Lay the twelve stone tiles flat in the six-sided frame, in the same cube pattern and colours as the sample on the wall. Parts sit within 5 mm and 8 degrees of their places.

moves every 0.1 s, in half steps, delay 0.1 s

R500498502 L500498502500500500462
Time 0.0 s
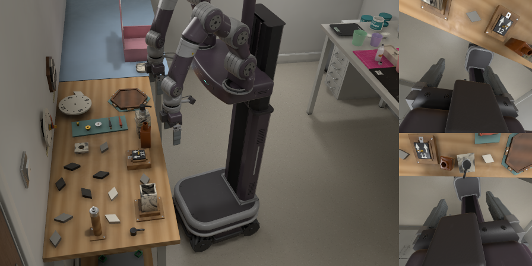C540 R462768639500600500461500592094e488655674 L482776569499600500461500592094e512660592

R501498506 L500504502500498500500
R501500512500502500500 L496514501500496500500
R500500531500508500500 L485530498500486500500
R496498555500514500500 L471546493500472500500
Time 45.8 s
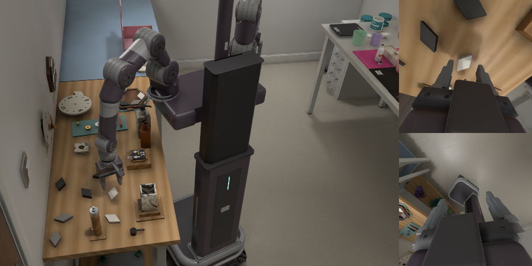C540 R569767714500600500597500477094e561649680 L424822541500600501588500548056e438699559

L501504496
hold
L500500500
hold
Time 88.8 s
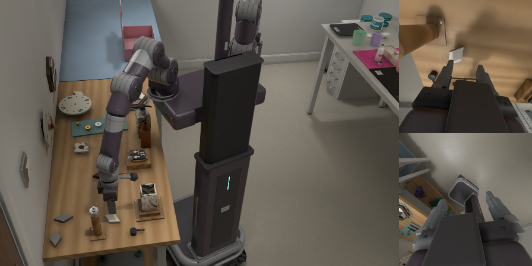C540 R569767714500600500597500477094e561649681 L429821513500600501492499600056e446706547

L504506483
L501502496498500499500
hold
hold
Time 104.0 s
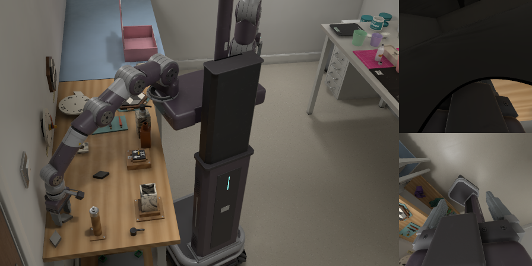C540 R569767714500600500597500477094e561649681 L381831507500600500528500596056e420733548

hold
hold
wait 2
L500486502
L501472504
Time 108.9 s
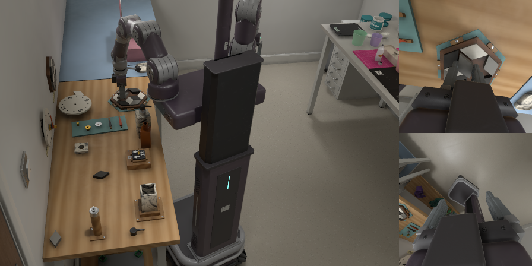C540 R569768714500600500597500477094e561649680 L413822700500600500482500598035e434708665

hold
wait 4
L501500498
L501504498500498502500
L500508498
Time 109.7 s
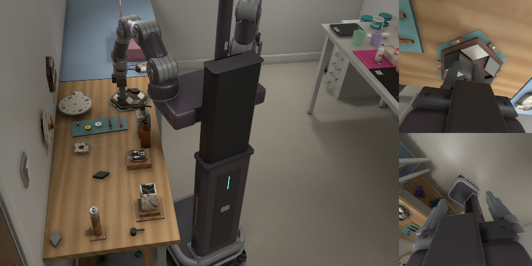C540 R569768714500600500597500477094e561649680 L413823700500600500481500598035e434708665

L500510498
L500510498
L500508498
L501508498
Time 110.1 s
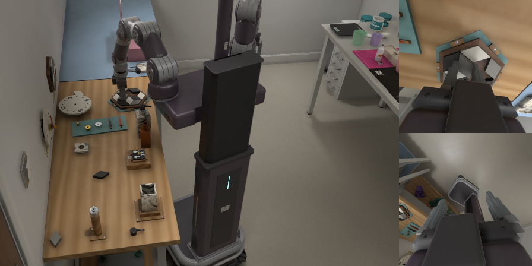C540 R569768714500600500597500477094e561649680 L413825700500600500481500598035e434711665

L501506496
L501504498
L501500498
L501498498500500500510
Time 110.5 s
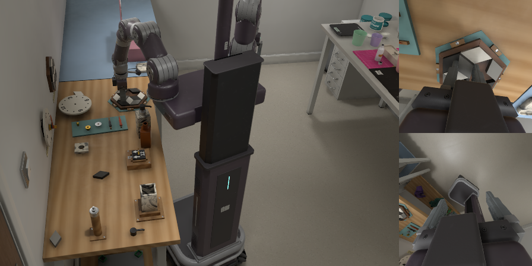C540 R569768714500600500597500477094e561649680 L414827699500600500481500598035e434712666

L500498498500500500508
hold
hold
hold
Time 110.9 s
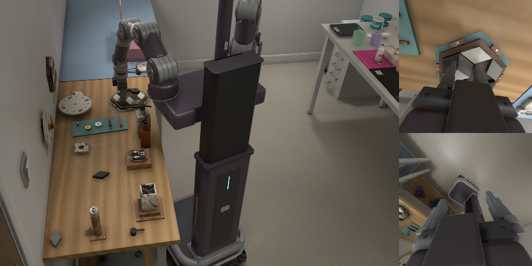C540 R569768714500600500597500477094e561649680 L413827699500600500481500598043e434712666

hold
L501488498
L501478498
L500468494
L498462486500500500513
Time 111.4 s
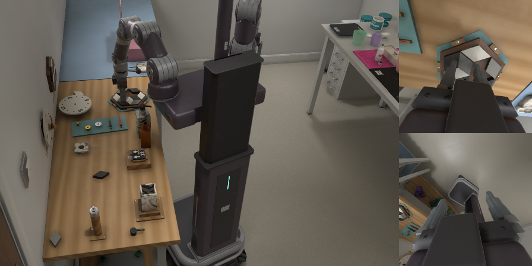C540 R569768714500600500597500477094e561649680 L414823699499600500481500598043e434708665

L499466463500502500500
L498478436500506500500
L497488408498508499500
L495496386498508499500
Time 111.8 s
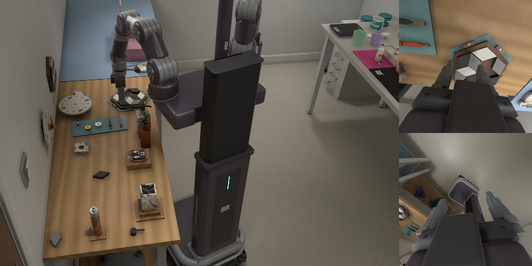C540 R569768714500600500597500477094e561649681 L413817687499600500484500599056e433699659

L494500371500510500500
L496500365500510500500
L497498367498510500500
L497498367498510500500
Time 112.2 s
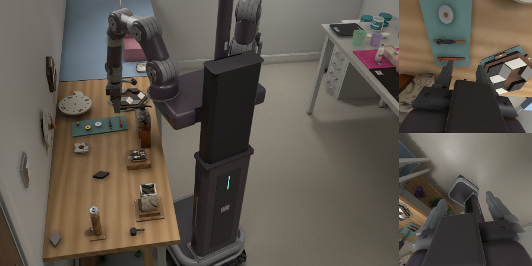C540 R569768714500600500597500477094e561649681 L412817659499600501492499600056e426693645

L496500365500510498500e467490420
Re500500502 L496500365500510498500e479496404
Re501498504 L494500365498512500500e499500393
Re501496504 L496500365498512500500e511502390
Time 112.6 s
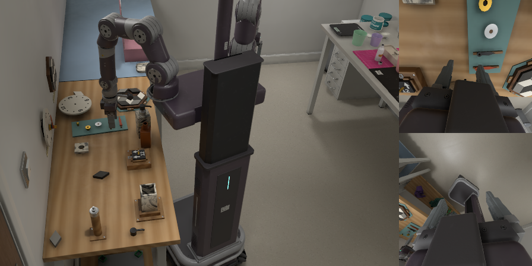C540 R569768714500600500597500477094e561649681 L410818630499600501500499600056e422692625

L496500365500510498500e513504391
L494500365500510500500e508502393
Re500500500 L494502365498510500500e503506398
L494506365498510500500e501508401
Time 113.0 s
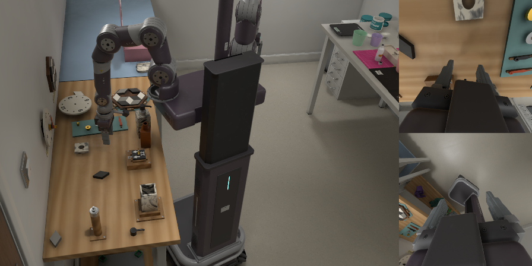C540 R569768714500600500597500477094e561649681 L409818602500600501508499600056e423692602

L494510365498510500500
L495512369498510500500
L495512384498510500500
L498512405498508499500
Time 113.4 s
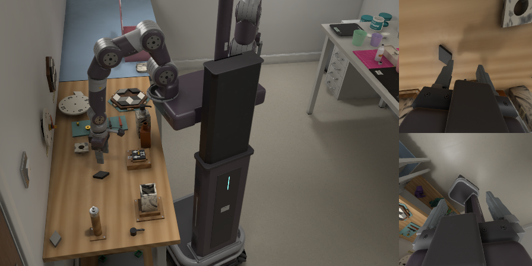C540 R569768714500600500597500477094e561649681 L408820575500600502515498599056e425696582

L498510436
L499510463496502501500
L498506484
L499504496
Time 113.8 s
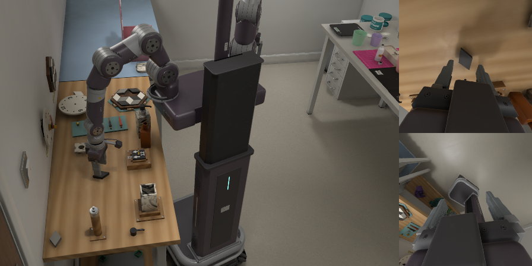C540 R569768714500600500597500477094e561649681 L408823565500600500517500598056e426699576

hold
hold
hold
hold
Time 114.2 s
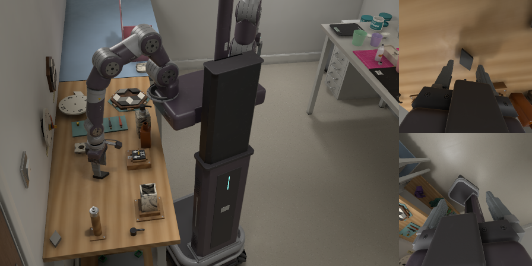C540 R569768714500600500597500477094e561649681 L407823565500600500517500598056e425699576

hold
L500498502
hold
L500500502
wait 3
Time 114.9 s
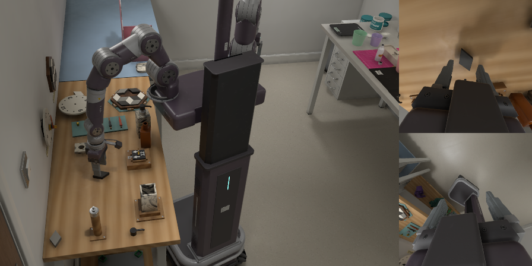C540 R569768714500600500597500477094e561649681 L407823566500600500517500599056e425699576

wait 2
L500508502
L500516502
L500524502
L500528502
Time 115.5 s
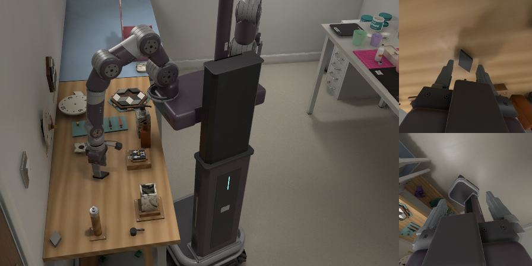C540 R569768714500600500597500477094e561649681 L407826566500600500517500599056e425701576

L500524502
L500516500
L500508500500500500500
hold
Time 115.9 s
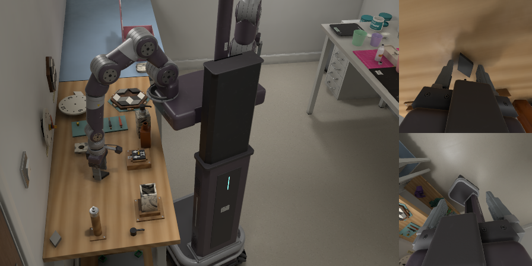C540 R569768714500600500597500477094e561649681 L407831566500600500517500599056e423706575

hold
L502498500500500500471
hold
hold
hold
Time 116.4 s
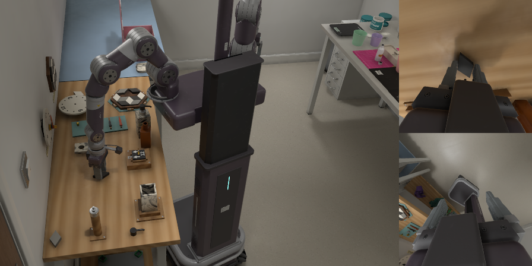C540 R569768714500600500597500477094e561649681 L407831566500600500517500599035e423706575

hold
hold
L500486500
L500472502
L503456512500502500500
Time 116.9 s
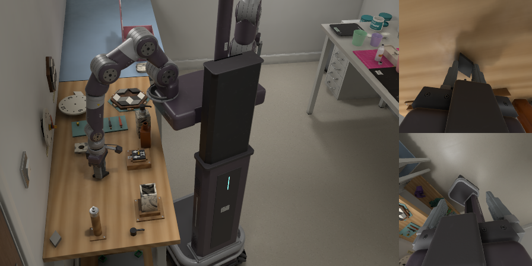C540 R569768714500600500597500477094e561649681 L407828566500600500517500599035e424703575

L502444524500504500500
L501442553500506500500
L502446582500510500500
L503464609501516498500
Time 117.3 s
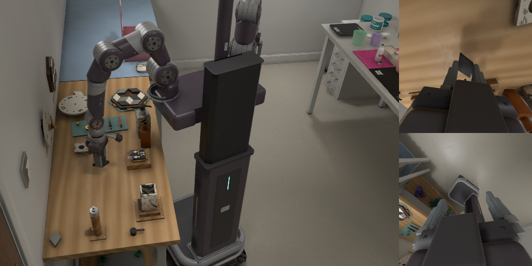C540 R569768714500600500597500477094e561649681 L408816577499600499522501598035e426692585

L504480627501518498500
L504492635502518500500
L504498637502520500500
L507500639504520499500
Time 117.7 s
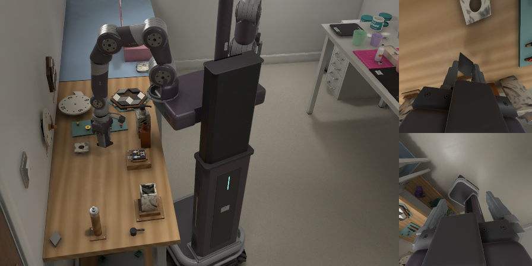C540 R569768714500600500597500477094e561649681 L408814604500600499535501594035e425688605

L505500639504520499500e508502597
Re500502498 L504500637502520500500e518508594
L504500637502518500500
L505500639504518499500
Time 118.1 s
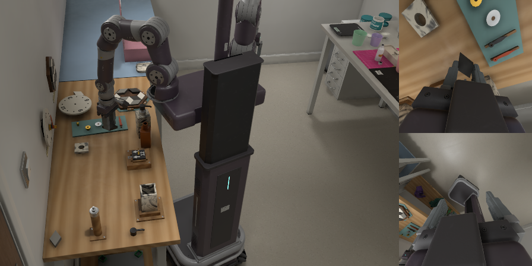C540 R569768714500600500597500477094e561649680 L409814634500600498548501588035e428690626

L505500639504520499500
L505500639502520500500
L505502639502518500500
L504506637504518499500
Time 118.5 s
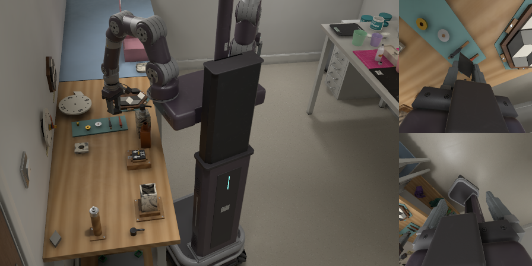C540 R569768714500600500597500477094e561649680 L410814664500600498559501580035e432694643

L504510637504520499500
L504514635502520500500
L503516633502518501500
L504518619504516501500
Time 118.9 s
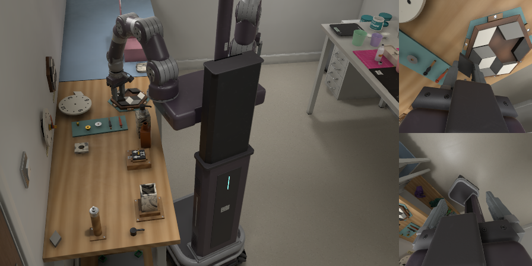C540 R569768714500600500597500477094e561649680 L411817693500600499570501571035e435704658

L505520598504514499500
L502518565502510500500
L501514537502506501500
L500510516
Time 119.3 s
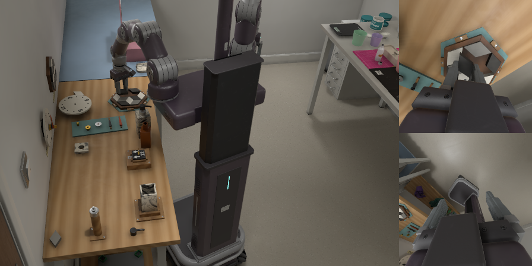C540 R569768714500600500597500477094e561649680 L412821708500600499575500566035e436714665

L501506504
L500502500
hold
hold
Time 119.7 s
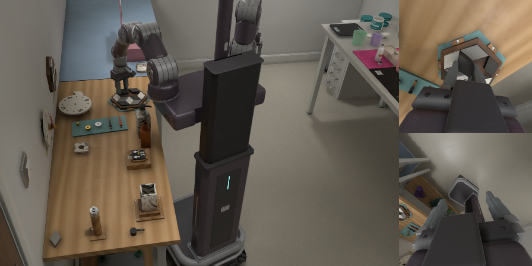C540 R569768714500600500597500477094e561649680 L412822709500600500575500566035e436715666

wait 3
L501498496
hold
hold
L500498498
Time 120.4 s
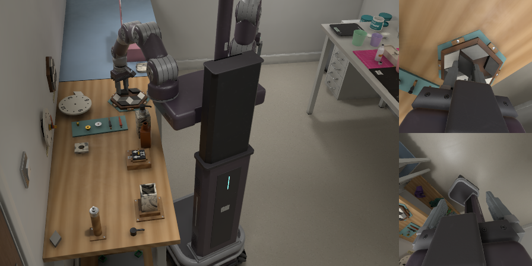C540 R569768714500600500597500477094e561649680 L412822709500600500575500566035e436715666

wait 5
L501500498
L501506498
L501510498
L500510498
L499508496
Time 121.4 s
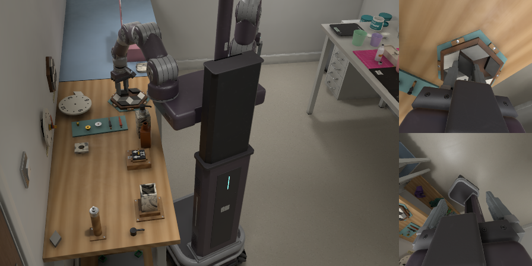C540 R569768714500600500597500477094e561649680 L412824709500600500575500566035e436717666

L499508496
L501510498
L501508498
L499504496
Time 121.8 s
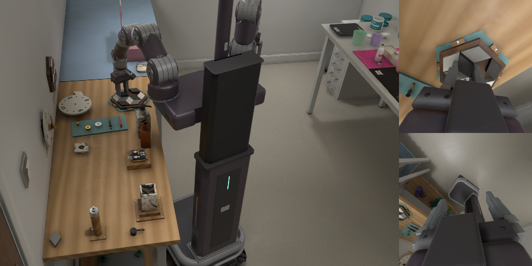C540 R569768714500600500597500477094e561649680 L412826708500600500575500566035e436719666

hold
L500498498502500500510
L500498498500500500508
L500498498500500500500
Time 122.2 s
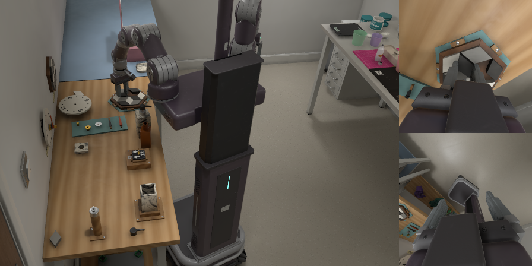C540 R569768714500600500597500477094e561649680 L412827708500600501575500566045e435719666

hold
hold
hold
L501488498
L501474496500500500513
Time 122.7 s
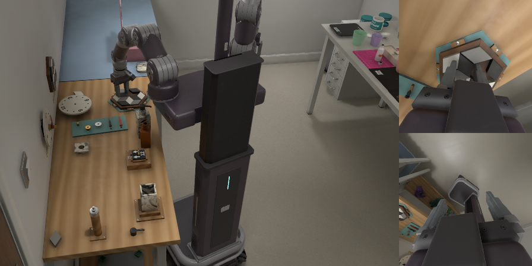C540 R569768714500600500597500477094e561649680 L412826708500600500575500566043e435718666

L500458492
L498446484
L495440464
L492444438500502500500
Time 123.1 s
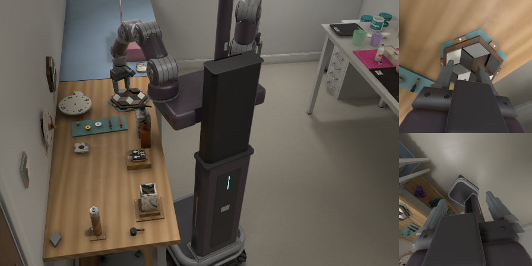C540 R569768714500600500597500477094e561649680 L411817706500600501575500566056e436707663

L491456407
L489470385498504499500
L486484373498504499500
L485494370498504499500
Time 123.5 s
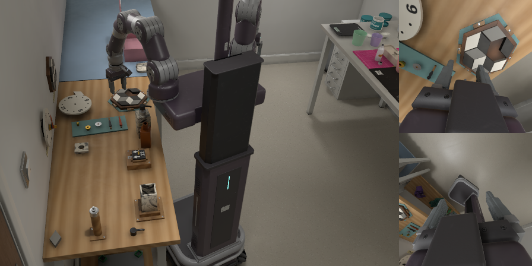C540 R569768714500600500597500477094e561649680 L409809686500600501577500564056e434694650

L487498367e484472430
L487500367498504500500e484478428
L486500365498504500500e484482428
L487500367498504500500
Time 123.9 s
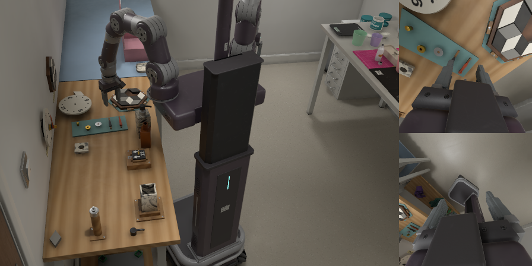C540 R569768714500600500597500477094e561649681 L405808658500600501579499562056e430689635

L488500371498504500500
L487500377
L491500399498502500500
L495500423498502499500
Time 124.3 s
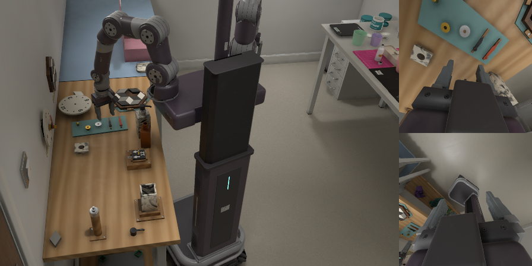C540 R569768714500600500597500477094e561649681 L402808632500600501580499560056e426686620

L494500452
L498500476498502500500
hold
hold
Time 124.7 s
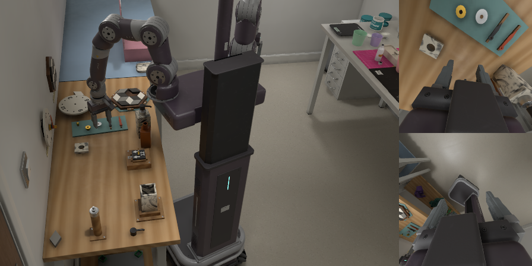C540 R569768714500600500597500477094e561649681 L401808623500600501581499559056e426686616

L500498498
hold
B499500499
B492503495
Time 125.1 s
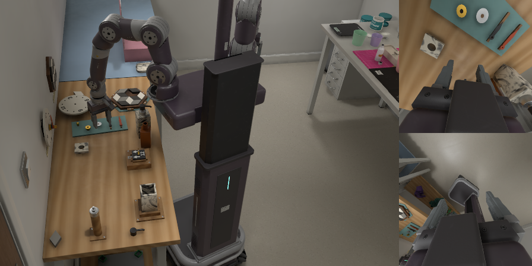C540 R569768714500600500597500477094e561649681 L401808623500600500581500559056e426686616

B479509488
B465515479
B455519473
B449521470
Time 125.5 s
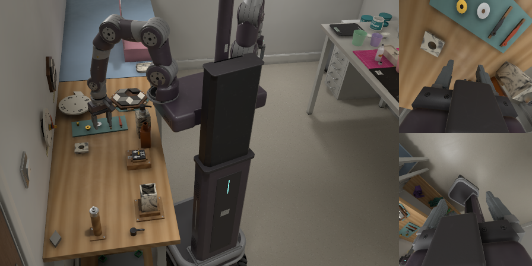C540 R575768701500600499596500472094e566649663 L403808618500600500583500555056e427686607

B449521469
B454519472
B463515478
B477510486
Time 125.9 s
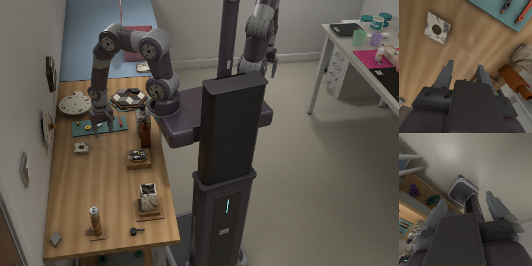C540 R585767671500600500593500464094e573649639 L406808603500600501588500548056e429686593

B491504494
hold
L502500508
hold
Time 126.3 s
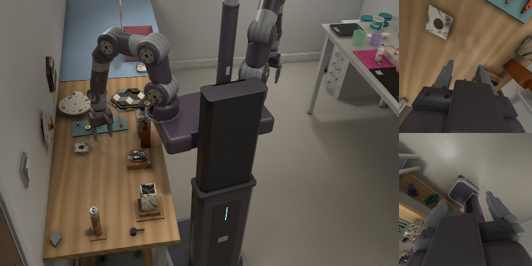C540 R586767667500600500593500463094e573649636 L406808602500600500589500546056e429686592

hold
hold
hold
hold
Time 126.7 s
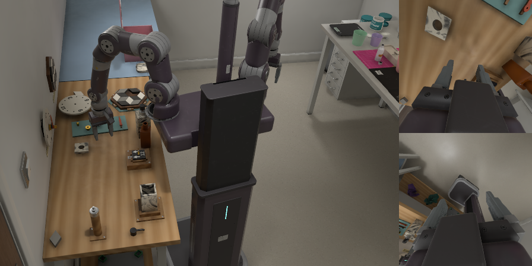C540 R586768667500600500593500463094e573649636 L407808602500600500589500546056e429686592

hold
L501498496500500500460
L498498484500498500460
L494500460500498500464
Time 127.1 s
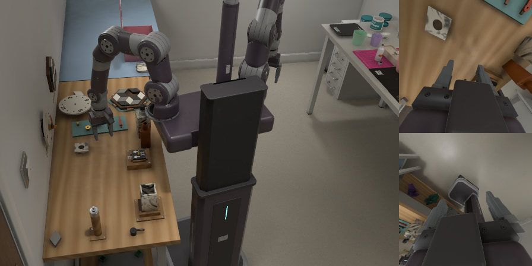C540 R586768667500600500593500463094e573649636 L406808601500600500588500547027e429686591

L490500437500496500500
L485498409500494500500
L481498387500492500500
L478498374498490500500
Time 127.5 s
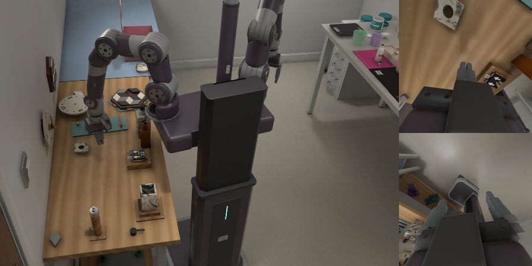C540 R586768667500600500593500463094e573649636 L404808586500600501587499550003e426686579

L479500369498490500500
L478500367498490500500
L478498367498490500500
L478500367496490501500
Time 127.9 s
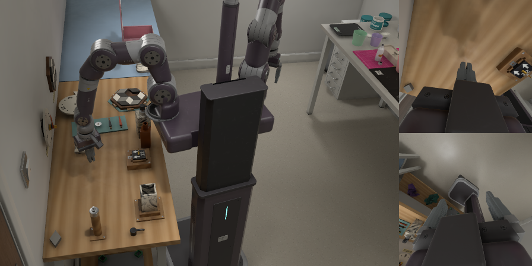C540 R586768667500600500593500463094e573649636 L399808558500600502583499556003e425687560

L478502367496490501500
L478508367498490500500
L476514366498490500500
L476520368496490501500
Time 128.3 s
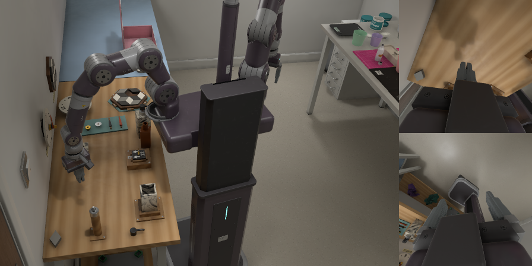C540 R586768667500600500593500463094e573649636 L394810530500600502578499562003e424693543

L478522367496490501500
L478526367498490500500
L478528374498490500500
L482528391496492499500
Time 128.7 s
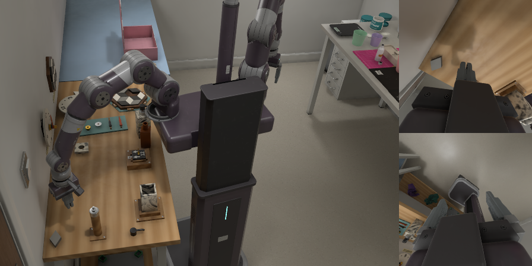C540 R586768667500600500593500463094e573649636 L389814505500600502574499567003e423703531

L485528411496494501500
L489524441496496501500
L493520467
L497514486498498500500
